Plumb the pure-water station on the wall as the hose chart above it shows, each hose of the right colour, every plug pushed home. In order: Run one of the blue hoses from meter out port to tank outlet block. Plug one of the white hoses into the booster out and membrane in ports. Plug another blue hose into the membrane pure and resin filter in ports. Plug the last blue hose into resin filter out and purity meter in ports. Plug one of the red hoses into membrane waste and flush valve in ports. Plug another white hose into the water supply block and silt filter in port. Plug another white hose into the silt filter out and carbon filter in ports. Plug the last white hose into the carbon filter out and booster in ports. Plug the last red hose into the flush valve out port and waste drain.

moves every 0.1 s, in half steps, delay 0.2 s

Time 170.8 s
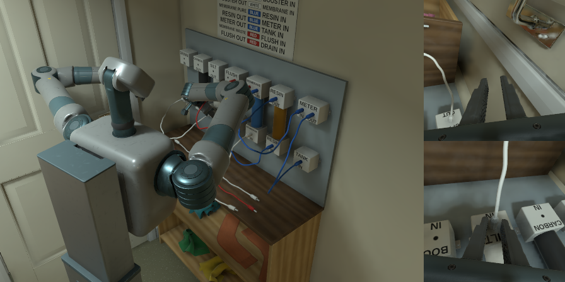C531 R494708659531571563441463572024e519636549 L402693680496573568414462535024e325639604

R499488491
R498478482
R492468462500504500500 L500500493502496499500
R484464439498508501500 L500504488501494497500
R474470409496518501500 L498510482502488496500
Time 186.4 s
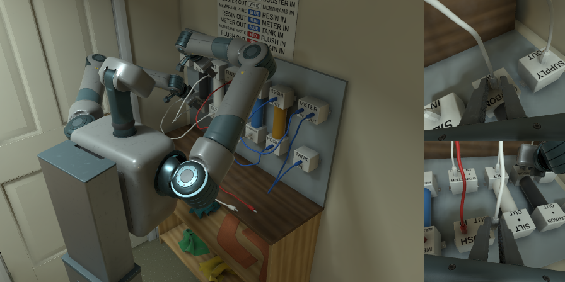C531 R496645631533570563441463572014e532596526 L474708683531571563442462572024e374633623

L495476484
R497498499 L480462480500498500500
R495500503 L460450478500496500500
R489502512 L427446483500492500500
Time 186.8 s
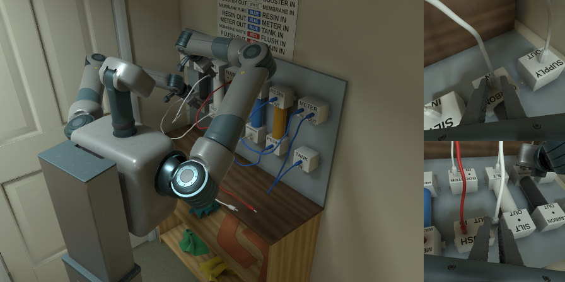C531 R496645631533570563441463572014e532596526 L473705682531571563441462572024e372632623

R484506520498500501500 L396448491500490500500
R481508526 L373454499500484500500
R480510532 L359462503500480500500e394498466
R478510536 L352472503498474501500
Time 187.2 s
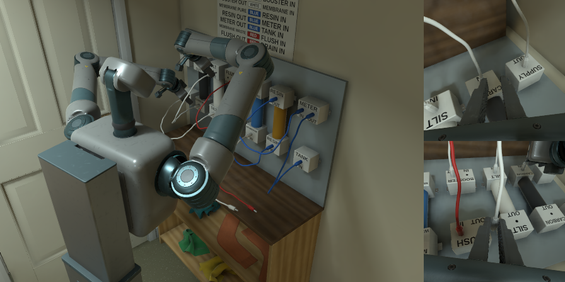C531 R494646634532571563442463572014e529597528 L459697680528571564438462569024e359630619

R476512540 L349480498498468501500
R472512545 L347488492498462501500
R471512547 L345494489501458502500
R472514549 L346496488501458502500
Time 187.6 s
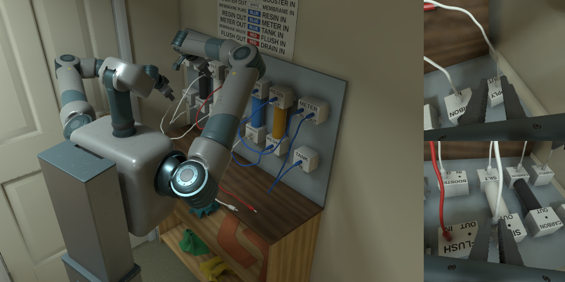C531 R490648641532571562442463573014e523600533 L435694681518572567428463558024e342632613

R477516549 L355498487501460502500
R489518545 L380498485501466502500
R502518539 L412498486501474502500
R514516529 L449496491
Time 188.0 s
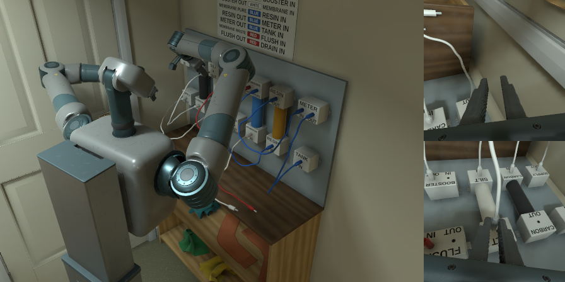C531 R486651649532571562442463572014e516605539 L412694679503571570417463541024e329637607

R518512520 L475496495498492501500
R514504510
R507500503
hold
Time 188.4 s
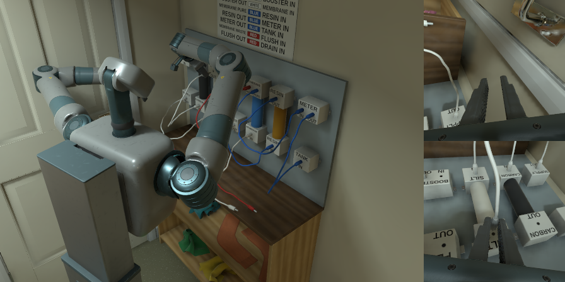C531 R488654654532571563442463572014e515608541 L405694678498572570415462536024e326639605

hold
hold
hold
L502498496
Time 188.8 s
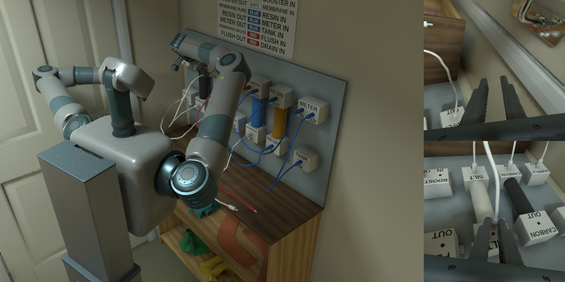C531 R488654654532571563441463572014e515608541 L405694678497572570414462536024e326639605

hold
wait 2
R504496502
R508494509
R512494511
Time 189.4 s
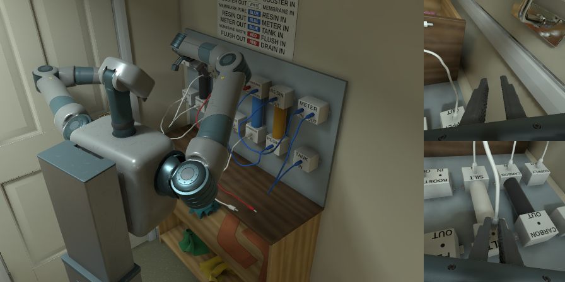C531 R488654654532571563442463572014e515608541 L405694678497572570414462536024e326639605

R515496512503500501500
R518496512
R519496511
R518496510
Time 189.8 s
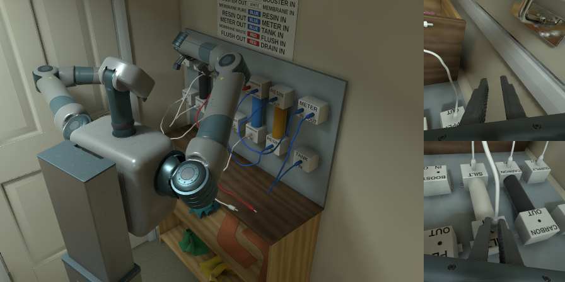C531 R490653657532571563442463572014e514609542 L405694678497572570414462536024e326639605

R518498510
hold
hold
hold
